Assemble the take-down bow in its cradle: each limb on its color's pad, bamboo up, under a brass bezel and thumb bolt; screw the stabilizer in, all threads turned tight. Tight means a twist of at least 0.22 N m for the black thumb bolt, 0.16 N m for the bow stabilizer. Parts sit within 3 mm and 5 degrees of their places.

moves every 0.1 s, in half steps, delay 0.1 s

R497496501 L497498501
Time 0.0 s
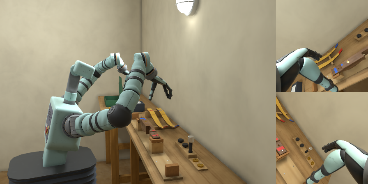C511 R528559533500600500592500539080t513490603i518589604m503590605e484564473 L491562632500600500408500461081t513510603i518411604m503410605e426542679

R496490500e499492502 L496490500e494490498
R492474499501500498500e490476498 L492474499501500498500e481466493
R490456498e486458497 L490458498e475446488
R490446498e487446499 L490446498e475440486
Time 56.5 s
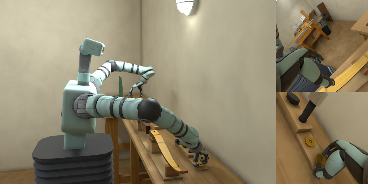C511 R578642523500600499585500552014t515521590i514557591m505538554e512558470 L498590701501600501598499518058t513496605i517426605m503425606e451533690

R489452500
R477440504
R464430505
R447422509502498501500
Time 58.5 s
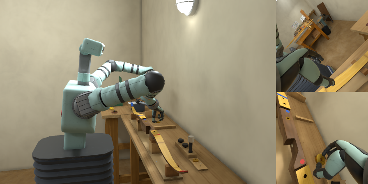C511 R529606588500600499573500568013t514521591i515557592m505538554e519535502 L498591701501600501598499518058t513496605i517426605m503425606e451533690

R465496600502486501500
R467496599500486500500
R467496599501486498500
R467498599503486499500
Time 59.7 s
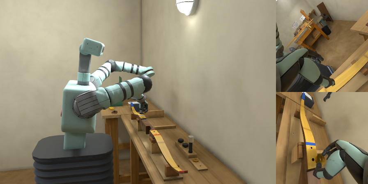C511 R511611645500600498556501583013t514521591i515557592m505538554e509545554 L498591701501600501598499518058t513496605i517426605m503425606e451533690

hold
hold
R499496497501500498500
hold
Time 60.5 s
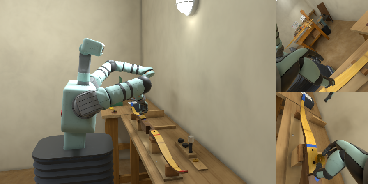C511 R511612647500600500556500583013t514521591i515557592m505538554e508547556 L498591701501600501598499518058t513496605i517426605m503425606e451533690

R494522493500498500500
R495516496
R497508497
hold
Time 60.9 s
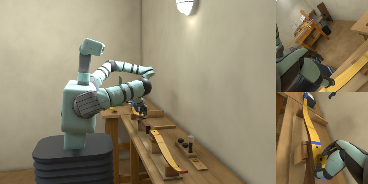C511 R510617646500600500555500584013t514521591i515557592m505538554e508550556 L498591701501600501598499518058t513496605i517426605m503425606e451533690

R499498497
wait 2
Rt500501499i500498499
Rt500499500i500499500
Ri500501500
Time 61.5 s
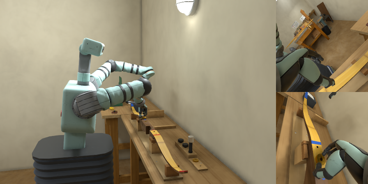C511 R510617646500600500555500584014t514521591i514557591m505538554e508550556 L498591701501600501598499518058t513496605i517426605m503425606e451533690

Rt500498500i500502500
Rt500498500i500503500
Rt500497500i500503500
Rt499495500i499506500m500499503
Rt500497500i499506500m500500505
Ri499506500m500500505
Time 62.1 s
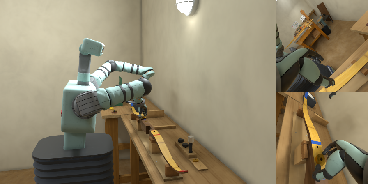C511 R510617646500600500555500584021t513515591i514562591m505537556e508550556 L498591701501600501598499518058t513496605i517426605m503425606e451533690

Rm500500505
Ri499502501
hold
R499494497i499500501m500500501
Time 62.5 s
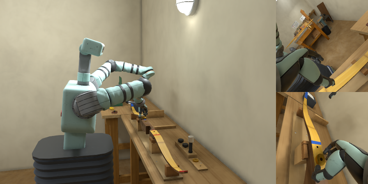C511 R510617646500600500555500584024t514515591i513566591m505537562e508550556 L498591701501600501598499518058t513496605i517426605m503425606e451533690

R499488497
R499480491i500499500
R504470480500502500500i500498500
R508464462500504500500
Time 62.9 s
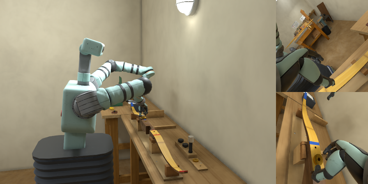C511 R510614645500600500555500583024t514515591i513566592m505537562e508548555 L498591701501600500598499518058t513496605i517426605m503425606e451533690

R517458440500506500500
R523462421500508500500
R528472408500508500500e533478421
R531480400499510502500
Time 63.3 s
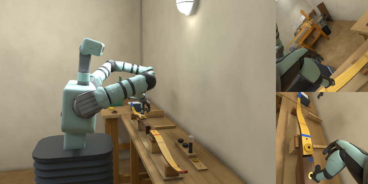C511 R515607632501600501559499581023t514515591i513564592m505537562e513541545 L498591701501600500598499518058t513496605i517426605m503425606e451533690

R532488397497512501500
R532494397497512501500
R531496394497510501500
R531496394497510501500
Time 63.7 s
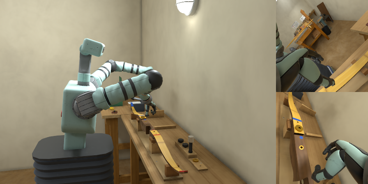C511 R522605610501600501566499576023t514515591i513564592m505537562e519536525 L498591701501600500598499518058t513496605i517426605m503425606e451533690

R533496395499512502500
R533496395500512500500
R531498394498512499500
R531498394497512501500
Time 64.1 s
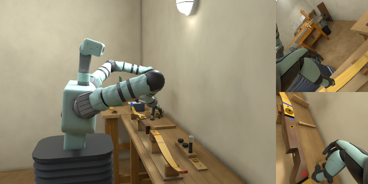C511 R530604587501600501572499570023t514515591i513564592m505537562e519535503 L498591701501600500598499518058t513496605i517426605m503425606e451533690

R532496397497510501500
R532498397497510501500
R532498397499512502500
R537502401500512500500
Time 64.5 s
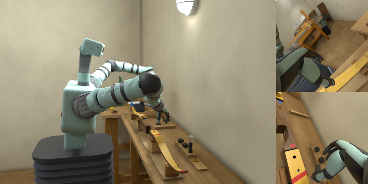C511 R537604565500600500577500564023t514515591i513564592m505537562e513535482 L498591701501600500598499518058t513496605i517426605m503425606e451533690

R544510405498512499500
R552520413498512499500
R559526422500510500500
R565536433500508500500
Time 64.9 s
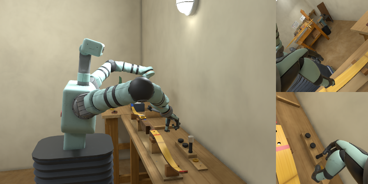C511 R548608546500600500582499557023t514515591i513564592m505537562e505537467 L498590701501600501598499518058t513496605i517426605m503425606e451533690

R565548448498508499500
R563558467498506499500
R562570486
R559574497501502498500e537542536
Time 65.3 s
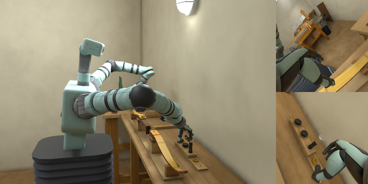C511 R564622536500600500585501553023t514515591i513564592m505537562e508546467 L498590701501600501598499518058t513496605i517426605m503425606e451533690

R552568503
R539554505
R526538506 L496498499
R514518503
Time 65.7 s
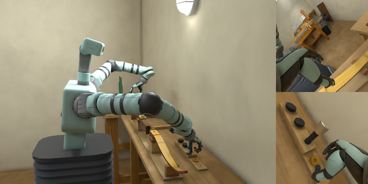C511 R573634536500600500585500552023t514515591i513564592m505537562e513552472 L498591701501600501598499518058t513496605i517426605m503425606e451533690

R504504501
hold
hold
hold
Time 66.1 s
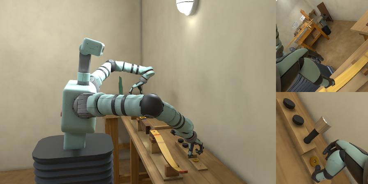C511 R575635536500600500585500552023t514515591i513564592m505537562e514554474 L498591701501600501598499518058t513496605i517426605m503425606e451533690

hold
R498506499
R498514499
R499522502
R499528502
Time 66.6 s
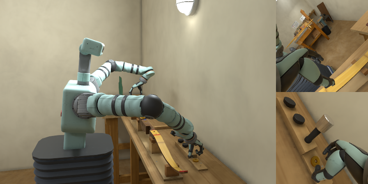C511 R575637537500600500585500552023t514515591i513564592m505537562e515556474 L498591701501600501598499518058t513496605i517426605m503425606e451533690

R500524500
R498518499
R499512497
R497506497
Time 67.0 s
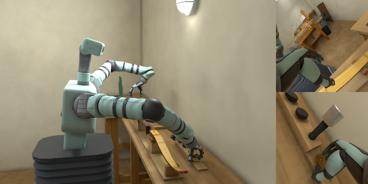C511 R575643537500600500585499552023t514515591i513564591m505537562e516560476 L498591701501600501598499518058t513496605i517426605m503425606e451533690

hold
hold
Ri500499500
Rt500502500i501497500m500500499
Rt500505499i501494499m500500497
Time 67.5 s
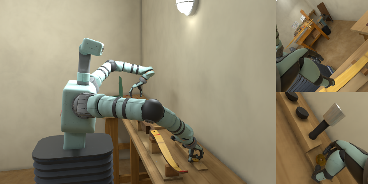C511 R575643537501600500585499552023t514515590i513564591m505537562e516560476 L498591701501600501598499518058t513496605i517426605m503425606e451533690

hold
Rt500504500m500500497
Rt500503500i500498500m500500497
Rt500503500i500498500
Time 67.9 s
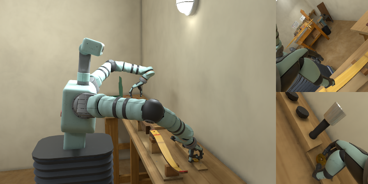C511 R575643537501600500585499552016t514519589i514559590m505537559e516560476 L498591701501600501598499518058t513496605i517426605m503425606e451533690

Rm500500497
Ri500498500
Rt500503500i500497500m500500498
R498502499
hold
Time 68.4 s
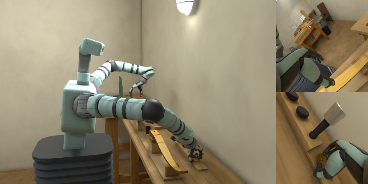C511 R575643537501600500585499552014t514521590i514558590m505537555e516560476 L498591701501600501598499518058t513496605i517426605m503425606e451533690

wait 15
R498498499
R498496499
R498488499
R496476499
R494462498t501503499i501496499
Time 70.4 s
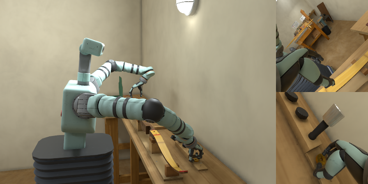C511 R575641537500600500585500552014t514521590i514558591m505537555e515559475 L498591701501600501598499518058t513496605i517426605m503425606e451533690

R489450500
R478438502
R464430505499498502500
R448424507
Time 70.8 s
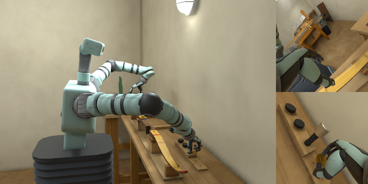C511 R572631537501600500585499552013t514521590i515557591m505537555e514553473 L498591701501600501598499518058t513496605i517426605m503425606e451533690

R436420509500498500500
R428420513500496500500
R425426520499496502500
R422442534
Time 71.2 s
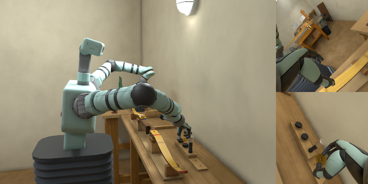C511 R556612541501600500584499555013t514521590i515557591m505537555e506541466 L498590701501600501598499518058t513496605i517426605m503425606e451533690

R421458546
R422476562
R426490574
R432502581499502502500e541490570
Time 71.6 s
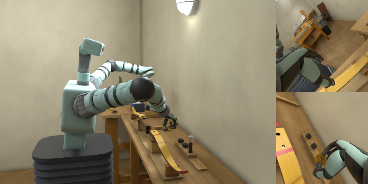C511 R540607554501600500584500555013t514521590i515557591m505537555e508537472 L498591701501600501598499518058t513496605i517426605m503425606e451533690

R435510584e545494589
R441512578502502501500
R451510569502502501500
R464508548
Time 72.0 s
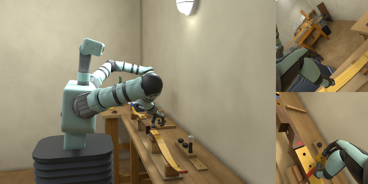C511 R529609569500600500585500553013t514521590i515557591m505537555e515536486 L498591701501600501598499518058t513496605i517426605m503425606e451533690

R476506529500502500500
R489500513
hold
hold
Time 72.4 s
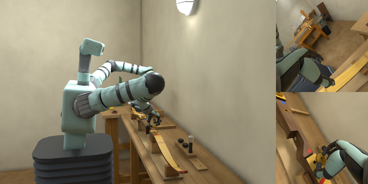C511 R525610575500600499585500552013t514521590i515557591m505537555e518536496 L498591701501600501598499518058t513496605i517426605m503425606e451533690

hold
hold
hold
R499504497
R499510497
